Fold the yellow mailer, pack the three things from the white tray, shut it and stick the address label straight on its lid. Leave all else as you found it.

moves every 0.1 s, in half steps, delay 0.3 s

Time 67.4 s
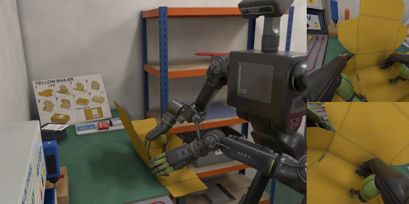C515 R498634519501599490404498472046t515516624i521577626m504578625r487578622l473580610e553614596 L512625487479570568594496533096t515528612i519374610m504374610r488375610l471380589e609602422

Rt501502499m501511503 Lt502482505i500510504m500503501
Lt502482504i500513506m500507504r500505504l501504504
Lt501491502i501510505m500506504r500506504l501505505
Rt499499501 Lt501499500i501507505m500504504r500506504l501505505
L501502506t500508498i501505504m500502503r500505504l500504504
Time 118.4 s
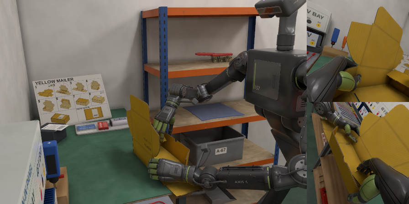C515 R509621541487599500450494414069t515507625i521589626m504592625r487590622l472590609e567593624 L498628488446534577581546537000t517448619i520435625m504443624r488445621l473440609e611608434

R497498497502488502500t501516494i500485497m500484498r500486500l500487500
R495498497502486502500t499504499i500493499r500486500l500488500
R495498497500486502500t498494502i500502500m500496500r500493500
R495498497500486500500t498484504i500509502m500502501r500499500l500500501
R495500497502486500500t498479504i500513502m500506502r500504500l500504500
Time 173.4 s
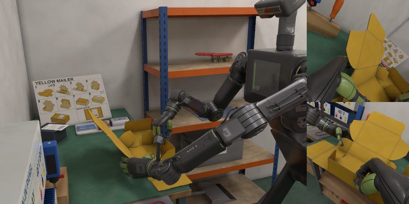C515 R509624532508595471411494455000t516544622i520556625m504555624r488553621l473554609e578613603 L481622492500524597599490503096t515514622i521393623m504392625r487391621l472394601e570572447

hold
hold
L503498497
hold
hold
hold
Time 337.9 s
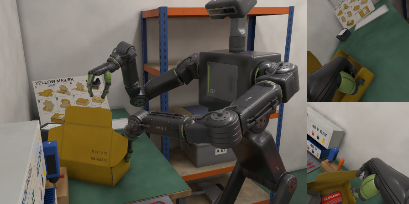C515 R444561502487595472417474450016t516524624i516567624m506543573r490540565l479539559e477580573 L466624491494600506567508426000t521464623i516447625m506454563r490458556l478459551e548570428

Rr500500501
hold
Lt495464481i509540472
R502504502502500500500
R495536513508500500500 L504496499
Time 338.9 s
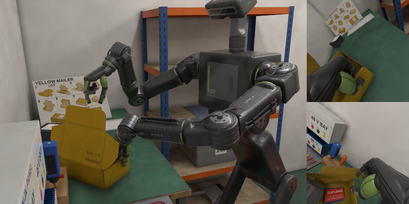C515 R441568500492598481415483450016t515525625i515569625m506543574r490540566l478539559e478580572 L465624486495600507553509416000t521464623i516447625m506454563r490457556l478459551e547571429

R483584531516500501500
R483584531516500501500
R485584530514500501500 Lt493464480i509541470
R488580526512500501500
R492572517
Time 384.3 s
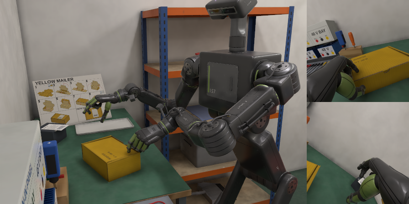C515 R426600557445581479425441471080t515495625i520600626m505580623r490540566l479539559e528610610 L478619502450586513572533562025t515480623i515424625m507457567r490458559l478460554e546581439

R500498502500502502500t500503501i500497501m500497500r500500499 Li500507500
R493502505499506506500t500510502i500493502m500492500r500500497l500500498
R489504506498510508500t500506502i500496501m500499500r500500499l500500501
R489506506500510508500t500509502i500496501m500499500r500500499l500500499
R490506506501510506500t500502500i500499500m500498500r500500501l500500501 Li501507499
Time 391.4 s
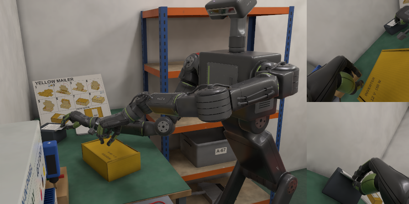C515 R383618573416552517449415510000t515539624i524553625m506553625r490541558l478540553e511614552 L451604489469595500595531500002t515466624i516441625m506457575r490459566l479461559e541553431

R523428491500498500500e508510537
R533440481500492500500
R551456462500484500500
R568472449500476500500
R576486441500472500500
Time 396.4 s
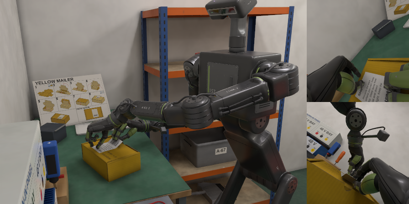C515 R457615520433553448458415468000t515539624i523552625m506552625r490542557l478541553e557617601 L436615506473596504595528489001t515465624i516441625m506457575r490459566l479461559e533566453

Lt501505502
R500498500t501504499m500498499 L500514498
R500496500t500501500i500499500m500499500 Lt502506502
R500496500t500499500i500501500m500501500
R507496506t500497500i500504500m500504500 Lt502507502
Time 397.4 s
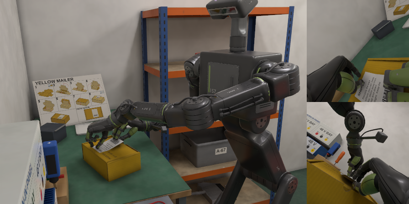C515 R458615521433553448458415468002t515537624i523554625m506554625r490542557l478541553e557616603 L436615506472596504595528488000t516464624i516441625m506457575r490459566l479461559e533566454

R515496507t501497500l500500503 Lt496510502
Rt501497500i500501500r500500502l500500502 Lt495510502
Rr500500502 Lt495511502
Rt501500500r500500502 Lt494512502
Rt500501500r500500502l501500501
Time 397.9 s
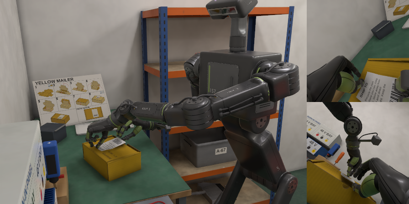C515 R462614525432552448459415468014t514532624i523561625m506561625r490541561l478540556e562614605 L436615507472596504595528488000t518463624i516441625m506457575r490459566l479461559e533567454

Rm500501501r500500502l501500501 Lt494513502
R498500498r500500502 Lt494513502
R498502498 Lt494514502
Rr500499501l500499501 Lt494514502
Rt500500501r500499501 Lt493515502
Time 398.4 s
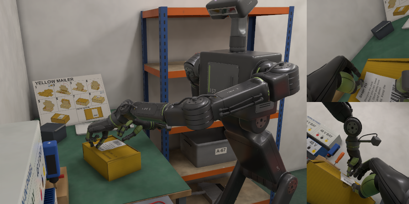C515 R462614525432552448458415468015t515531624i523561625m506562625r490541564l478540558e563614605 L436615507472596504595528488000t517463624i516441625m506457575r490459566l479461559e533567454

hold
Lt493515503
R497500505502500498500t500496501i501503501m500502500l501500500 L502504492t493516503
R490502518505500495500t499495500 L503488495498500500500
R483504529506502493500t499491500i500506500m500505499 L506482499503498497500t494516502i500498501
R483508533506502493500t498489501i500504500m500504500 L511482505513492488500t497509500
R483510533506502493500t498484501i500506500m500505500 L514486503519486486500t503495499i499497500
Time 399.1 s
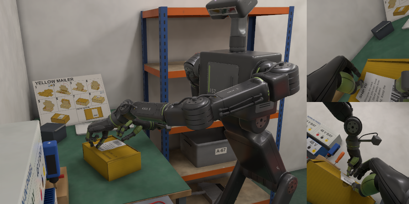C515 R462614525433553448458415467013t516533624i523561625m507562626r490540566l478539559e562614606 L436614507472596504595528488002t515466625i516441625m506457575r490459566l479461559e533567454

R481516529506502491500t496482501 L516494501522484484500t505489498
R481514520506500493500t499493500i500505500m500505500 L516500501524484483500t505490499i499498500
R482516517505500495500t500501500 L516500499524484483500i500498500
R487518514505500497500 L516500499524484483500t502500499i500497500e501500496
R497522505502500498500 L516500501524484483500e497488495
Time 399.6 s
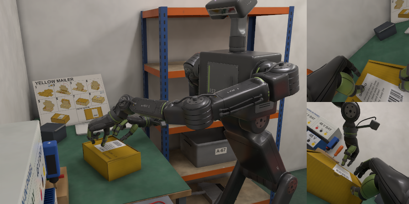C515 R457617534436560452452420464033t515521625i524569626m507569625r490540566l479539559e557610614 L439612508481597514598519500013t512475626i515439625m506457575r490459566l479461559e533566453

R502520500 L516500499522484482500t501502499i500497500e499488494
R504510499 L516500499522484482500t500502500
L516500499522484482500t500503500i500497500
Rm500498500 L516504499522484482500e502498492
Ri500498500m500497500 L512502501519486488500t500501500i499498500e500492492
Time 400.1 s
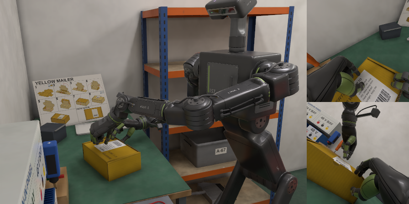C515 R454623537438563454450423462036t515521625i524573626m507573625r490540566l479539559e554608616 L443613509494594535598500517010t515471624i516436625m506457575r490459566l479461559e534566451

Le498494498
Ri500497500m500496500 L504498501502500498500
Ri500497499m500496499
hold
Rm500495499 L502500498
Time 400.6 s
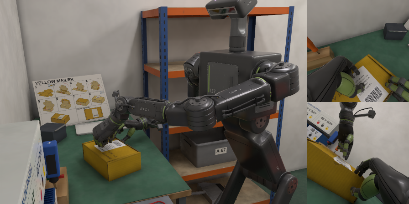C515 R454623537438563454450422462037t515522625i524573626m506574626r490540566l479539559e554609616 L446613510499587550595484528014t515474624i515433625m506457575r490459566l479461559e534565449

R502508498 L502508498
R502510500i499497500 L502514498
L502514500
Rm499494499 L498512498
L495510495
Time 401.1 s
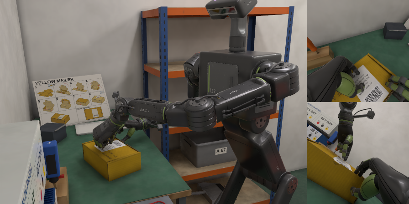C515 R454623537438563453450422462036t515522625i524573625m506574625r490540566l479539559e554609616 L447614510500587550595484528014t515474624i515433625m506457575r490459566l479461559e534566449

R500508498i500496499m499493499 L492508492
L490508490i499495501
Rm500492498 L492506488i499492502
Ri500496499 Li498490502
Rm500492498 Li498489503
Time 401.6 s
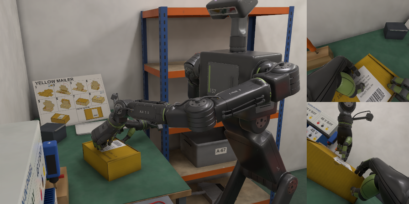C515 R454623537437562453450422462037t515522625i523573625m506574626r490540566l479539559e554609616 L445616509500587550595485527011t515474624i516439624m506457575r490459566l479461559e534567451

Ri500496500m500492498 Li498488503
Rm500491498 Li497487503
L504506499i497486502
L513506505i497485502
L522506513i497485502
Rm500491498 L528508520i498487502
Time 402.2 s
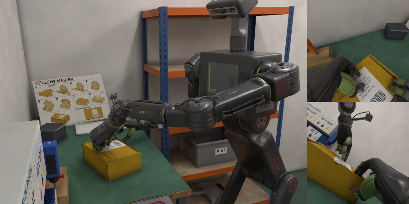C515 R454623537437562453450422462036t515522625i524572625m506574625r490540566l479539559e554609615 L444615509499586550595485528011t515474624i516438624m506457575r490459566l479461559e534567451

Rm500491498 L533512526i499491501
Rm500491498 L537514528i500497500e504504493
L539516529i500503500
L539516529i500509500
L541516527i500511499
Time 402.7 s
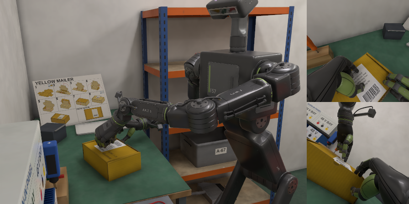C515 R454623536437562453450422462035t515522625i524571626m506573626r490540566l479539559e554609616 L449614512498587550595486528020t515474624i513421627m506457575r490459566l479461559e535567448

Rm500490497 L542516525i500513499
Ri499498499 L540514525i500512498
L538510525i500510499
L531508519
Li500504500
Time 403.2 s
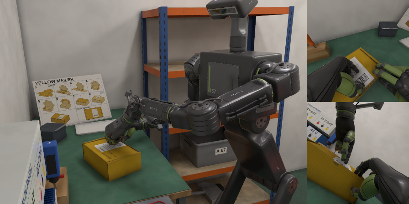C515 R454623537437562453451422462035t515522625i524571626m506573626r490540566l479539559e554609616 L459615520498587550595486528016t515474624i515429626m506457574r490459566l479461559e537569446

Li500501500
Ri500498500 L504504501
Li500498500
R505498505t500498500i500501501m500492498 L504488499
R508476512503502497500i500501500 L505462497i499497500e496474491
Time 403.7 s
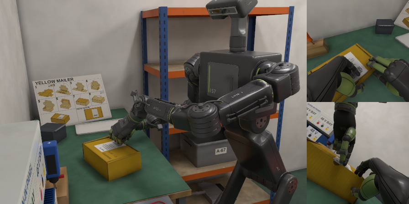C515 R454623536437562453451422462035t515522625i523571625m507573625r490540566l479539559e554609616 L463616523499587550595485528012t515473624i515437625m506457574r490459566l479461559e537570446

R501456523503506497500t500495500i500505500m499497498 L512444482497498503500t500503500i499494500
R488446534500510498500m500507501 L527446461494494507500
R481446541500514500500t500494500i500507500m500513502 L535458442492492508500t500505500i500493500
R477450542500516500500m500511502 L536468436492494508500
R474452543502516498500t500495500i500506500m500510501e486488515 L536472436492494508500t500505500i500495500e528480447
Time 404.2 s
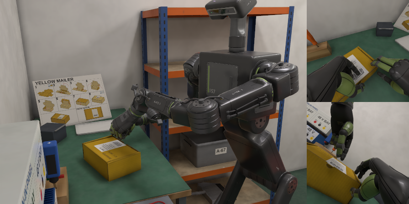C515 R453617541437564456448423463037t515519625i523574625m506566623r490540566l479539559e555607618 L465608520498587548595486529015t515475624i515433625m506457575r490459566l479461559e537566443

R472452545502516498500e482486517 L536474438492492510500e530478449
R471452547500516500500t501495500i500505500m500506500e485488513 L536474438492492510500t500506500i500495500
R474452545500518500500 L536474438490492508500t500504500
R474452543502518498500t500494500i500505500m500506500 L538474439490494508500t500505500i500495500
R474450545502516498500i500504500m500504500 L538472437492494510500
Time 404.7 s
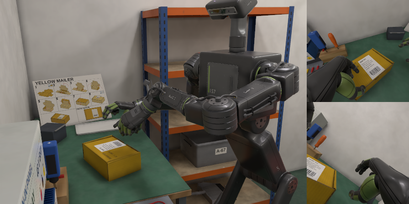C515 R445604553433566466442424470055t514512625i524582625m506582626r490540566l479539559e552603622 L474600503486590541593498537025t515481624i515425625m506457575r490459566l479461559e544561428

R480462535500512500500t500497500 L536472436492492510500t500505500i500495500
R493482515 L536474438492492508500e544482458
L536474438492494508500t500506500i500495500e545478463
L536474438490494508500e549482462
L529480451492494507500e539490474
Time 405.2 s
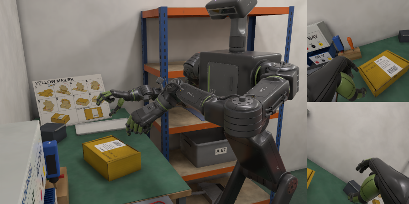C515 R438593565429566475437425478067t515506625i524588625m506588625r490540566l479539559e547600625 L483593485475591532590510543035t515487624i515419625m506457575r490459566l479461559e556557415

L515490477e519498488
Le502498498
L502500502500500500500
R502496500
hold
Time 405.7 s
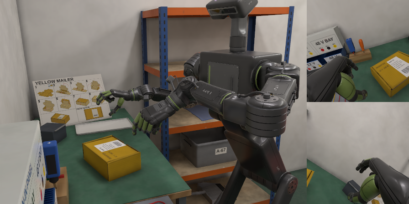C515 R438593565429566476437425478067t515506625i524588625m506588625r490540566l479539559e547600625 L489588473468591525587517547041t514492624i515415625m506457575r490459566l479461559e567554407

hold
hold
hold
hold
hold
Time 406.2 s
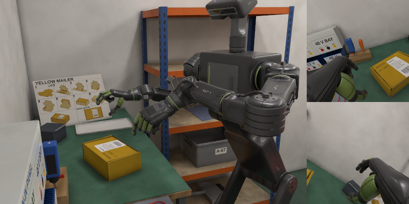C515 R438593565429566476437425478067t515506625i524588625m506588625r490540566l479539559e546600625 L489589474468591525587517547041t514492624i515415625m506457575r490459566l479461559e566553407

hold
hold
hold
hold
hold
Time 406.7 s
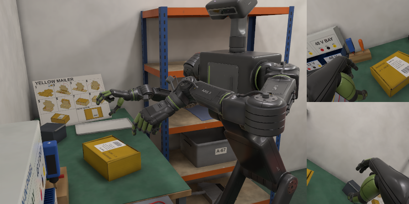C515 R438593565429566476437425478067t515506625i524588625m506588625r490540566l479539559e546600625 L489589474468591525587517547041t514492624i515415625m506457575r490459566l479461559e566553407

done
